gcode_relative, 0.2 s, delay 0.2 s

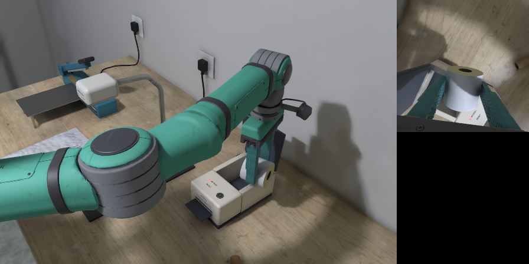R 770 247 150, 0 0 -100, -63 -78 0, 65. Camera 559 -417 767, 8 80 -59, 100 -10 0

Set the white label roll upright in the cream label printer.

G91 G1 X-6.9 Y23.5 Z-6.0 A-0.1 B0.0 C-6.9 S54.3
